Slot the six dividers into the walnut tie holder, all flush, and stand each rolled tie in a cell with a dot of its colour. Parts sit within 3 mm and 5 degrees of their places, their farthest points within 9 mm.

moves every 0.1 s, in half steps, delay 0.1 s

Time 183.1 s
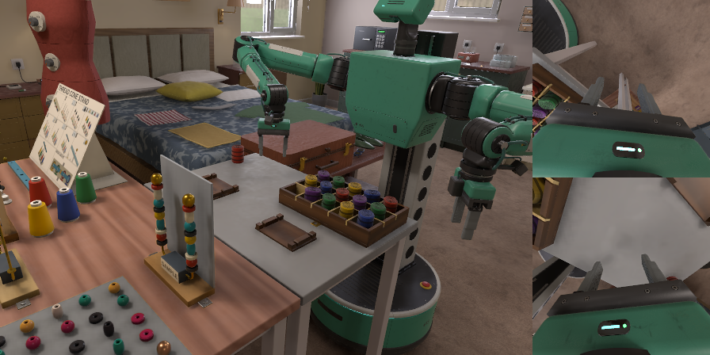C524 R509625583501600500400501504073e481542665 L615612440500600500488500401063e704560465

R432502583e526518601
R430502585e532520597
R432502583e534522589
R432500583e538520584
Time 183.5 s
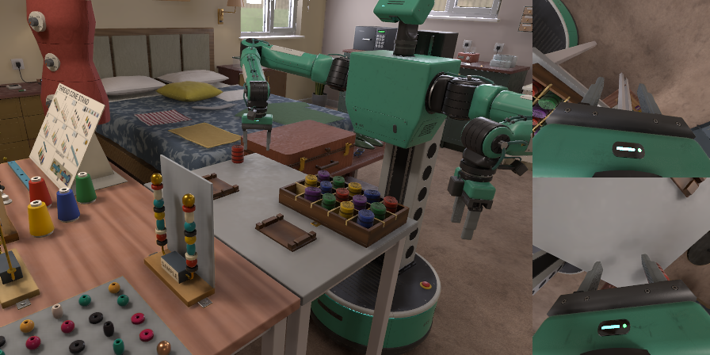C524 R494626600501600500400501504073e487546688 L615612440500600500488500401063e704560465

R433502581500500500500
R437502577
R449500562
R464500546
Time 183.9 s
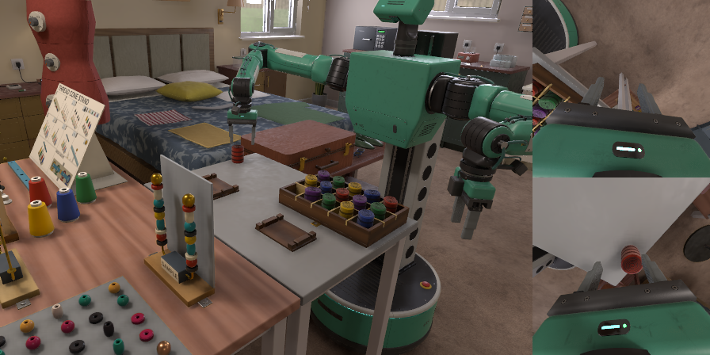C524 R480626616501600500400501504073e495551705 L615612440500600500488500401063e704560465

R481500525
hold
hold
hold
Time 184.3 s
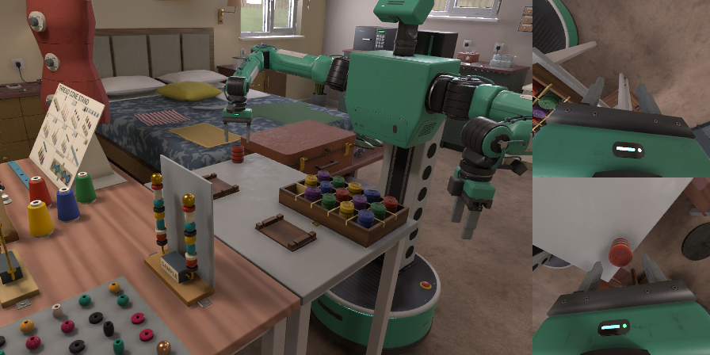C524 R476626621501600500400501504073e498554709 L615612440500600500488500401063e704560465

R502498502
hold
R502498500
hold
hold
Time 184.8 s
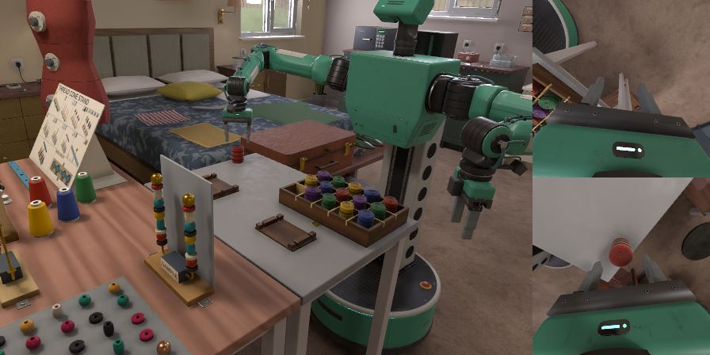C524 R476626621501600500400501504073e498553709 L615612440500600500488500401063e704560465

hold
R502518500
R504540500
R502552502
R500550502500500500482
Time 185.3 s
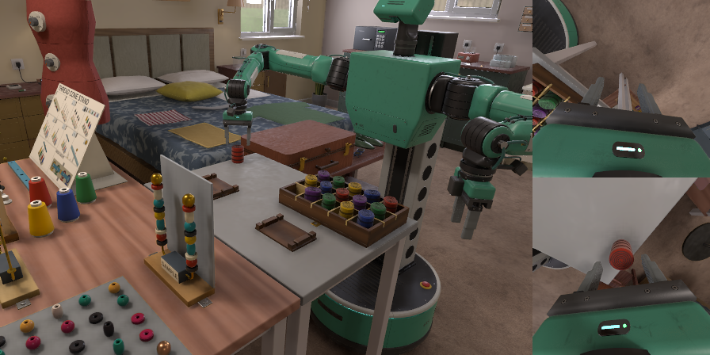C524 R477630620501600500400501504073e497554708 L615612440500600500488500401063e704560465

R502534502e491498486
R502516500
R502502500
R502500502
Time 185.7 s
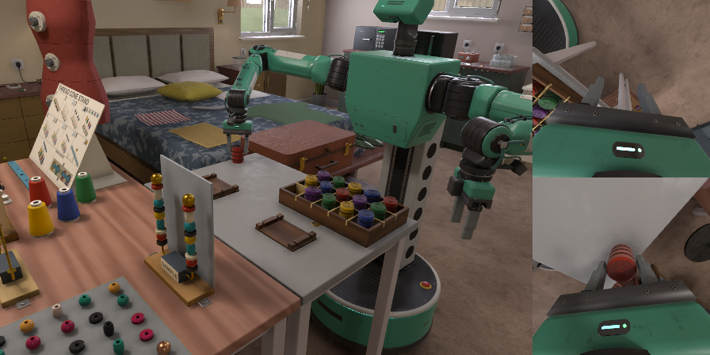C524 R477638620501600500400501504055e496554706 L615612440500600500488500401063e704560465

R502500502500500500482
hold
hold
hold
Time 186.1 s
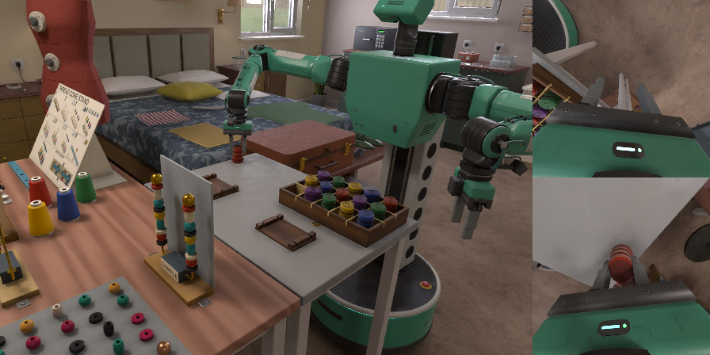C524 R477638620501600500400501504037e496555706 L615612440500600500488500401063e704560465

R502494500500500500497
R502472498
R506448492
R517426475
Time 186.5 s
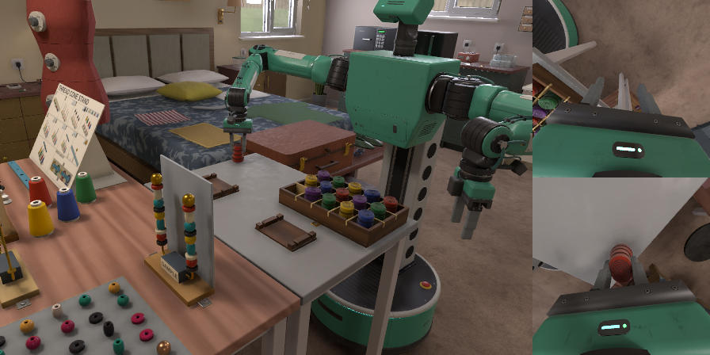C524 R477636620501600501400501504035e496554707 L615612440500600500488500401063e704560465

R528416459
R535418440
R543432430e469458441
R551460420e463460420
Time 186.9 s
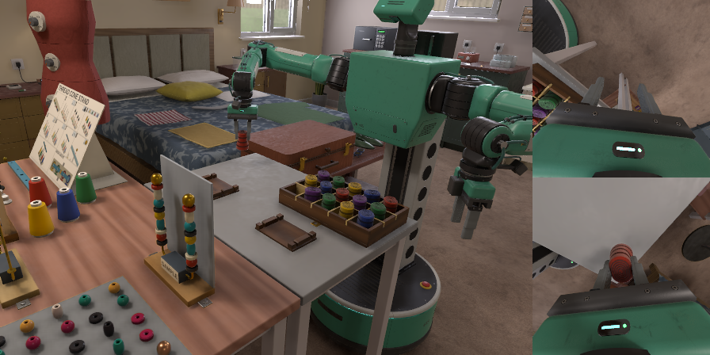C524 R483618610501600500400501504034e494550702 L615612440500600500488500401063e704560465

R554484412e460466408
R558498405e462468398
R558498407e467472393
R556496410e473478393
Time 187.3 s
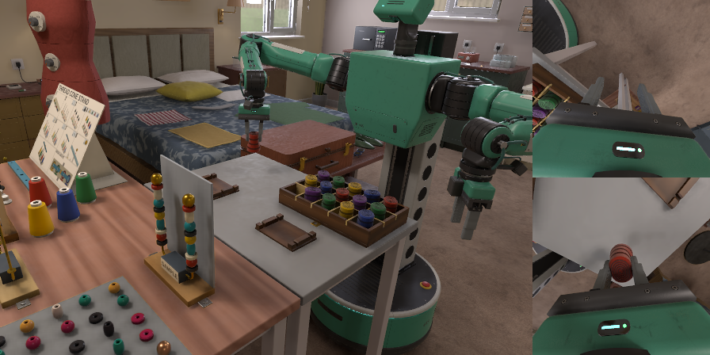C524 R494615591501600501400501504034e486542684 L615612440500600500488500401063e704560465

R558498407e479478387
R558500407
R556498408
R556498410
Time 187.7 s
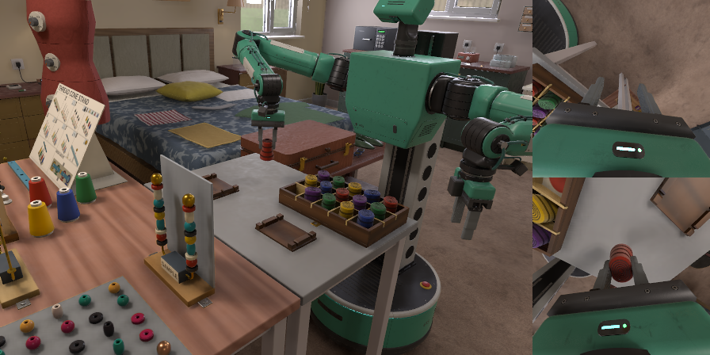C524 R505615573501600501400501504034e482537660 L615612440500600500488500401063e704560465

R558498407e505490384
R556498410e513488385
R556498408
R556500411
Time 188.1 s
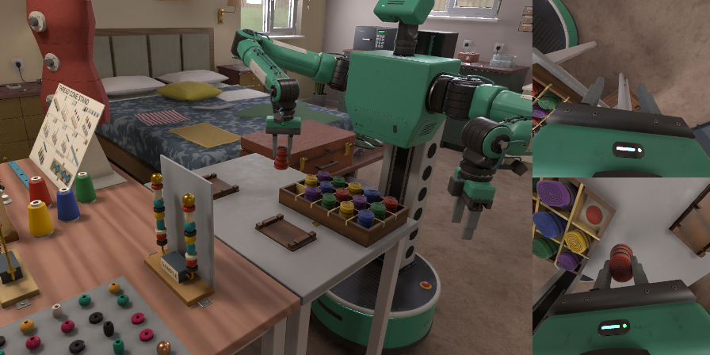C524 R519615551501600501400501504034e483535636 L615612440500600500488500401063e704560465

R551504418
R541506434e525504421
R530506453
R515502477
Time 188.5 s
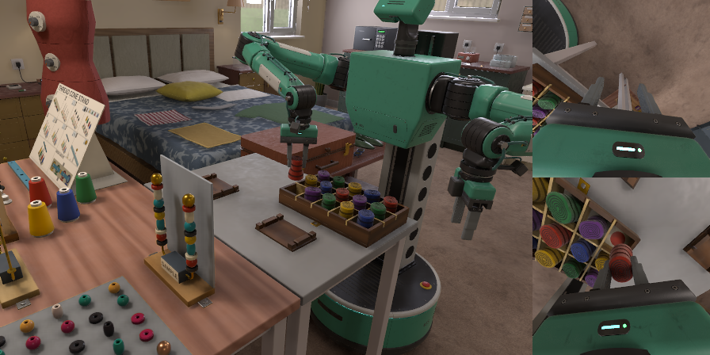C524 R529617534502600501400501504034e488536616 L615612440500600500488500401063e704560465

hold
R500498502
hold
hold
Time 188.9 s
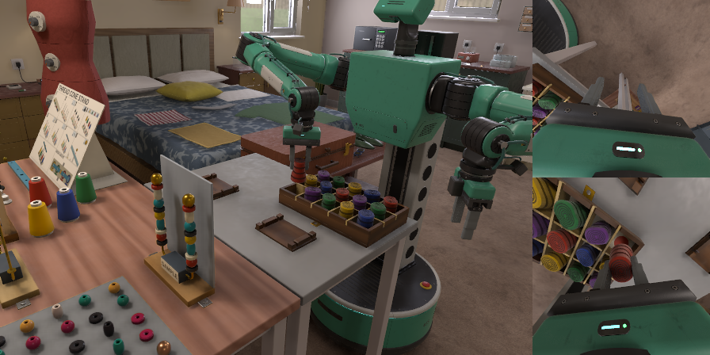C524 R530617532502600501400502504034e489536612 L615612440500600500488500401063e704560465

hold
R500518504
R500538504500500502500
R502554502
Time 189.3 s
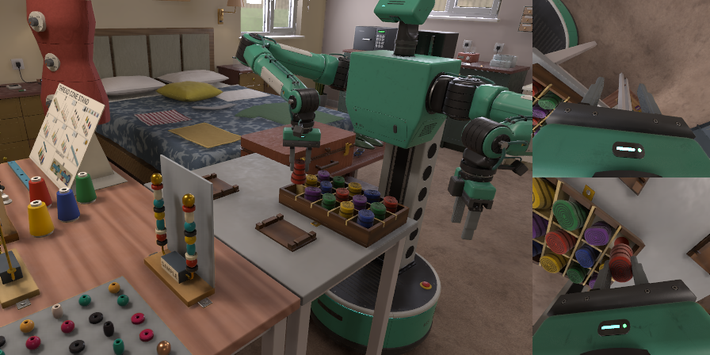C524 R531620532502600501400502504034e489537612 L615612440500600500488500401063e704560465

R502558502
R500554502
R500540504e498522494
R500524502e502510492
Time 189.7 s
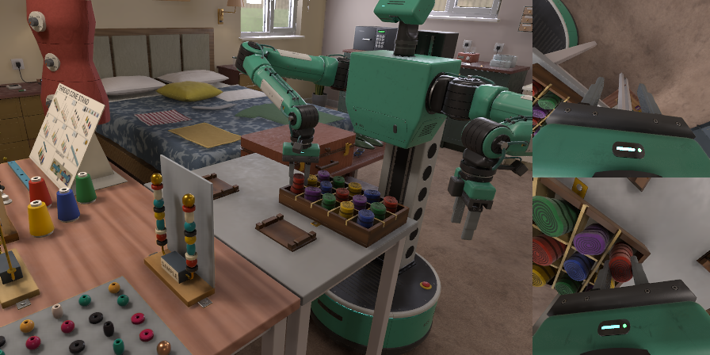C524 R531631532501600501400501504034e489543609 L615612440500600500488500401063e704560465

R500514502498500500529
hold
hold
hold
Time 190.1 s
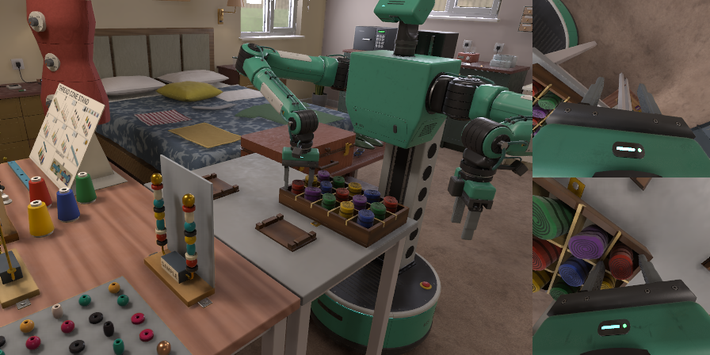C524 R531634532501600500400501504063e489545609 L615612440500600500488500401063e704560465

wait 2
R500470504
R496444510
R475436533
R450448558e479472573
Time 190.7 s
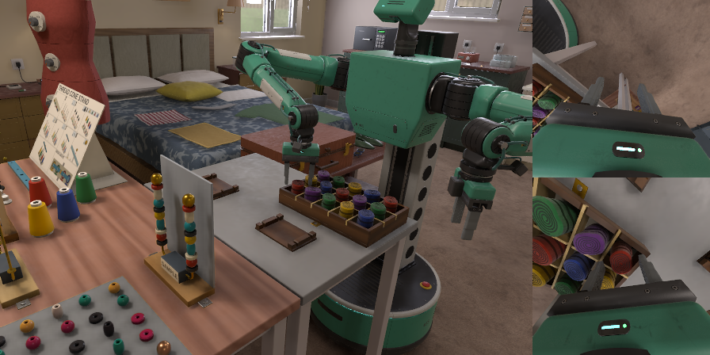C524 R530628533501600500400501504063e489542611 L615612440500600500488500401063e704560465

R433464575e476478591
R429476581e478488595
R428480583e480496601
R428480583e486500599
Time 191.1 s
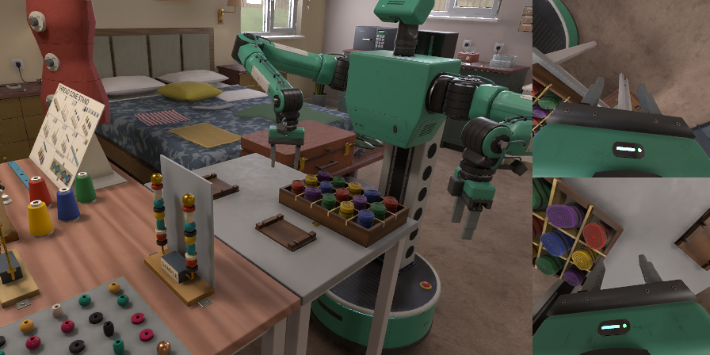C524 R520621544501600500400501504063e484537629 L615612440500600500488500401063e704560465

R426482585502500500500e490502603
R428482585e496504600
R432482583e502504594
R433482579e506506588
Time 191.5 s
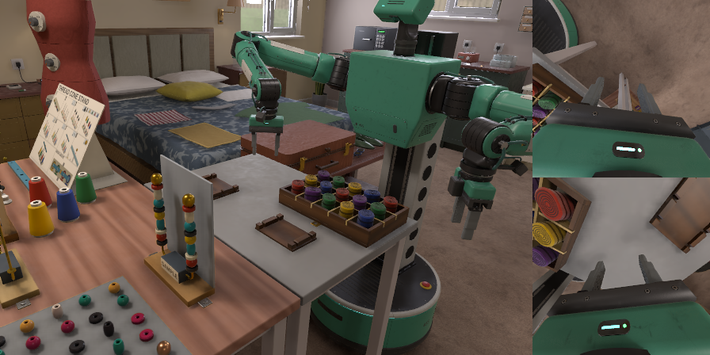C524 R502617564501600500400501504063e481537651 L615612440500600500488500401063e704560465

R445484564e507506570
R460490546e506506548
R479494525
hold
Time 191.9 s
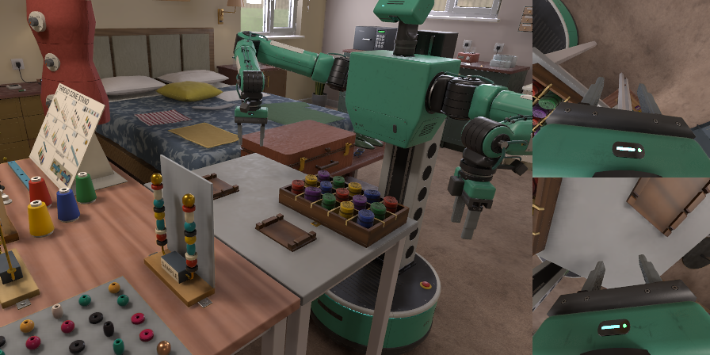C524 R490614577501600500400501504063e482538668 L615612440500600500488500401063e704560465

R500498502
hold
hold
hold
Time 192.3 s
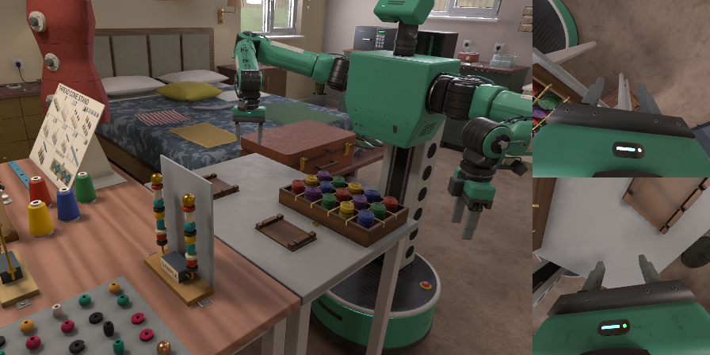C524 R489613578501600501400501504063e483538669 L615612440500600500488500401063e704560465

hold
hold
hold
hold
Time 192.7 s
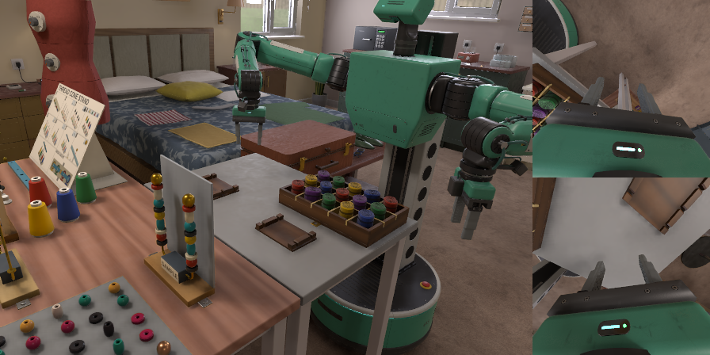C524 R489613578501600501400501504063e483538669 L615612440500600500488500401063e704560465

done
